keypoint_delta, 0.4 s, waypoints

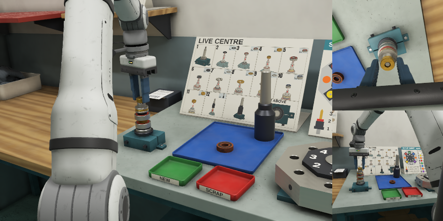R -92 295 994, 0 100 0, -68 0 74, 34. Base. Camera 446, -2 32 95, 100 6 0

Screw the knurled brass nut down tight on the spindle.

R500500499511500514491500488
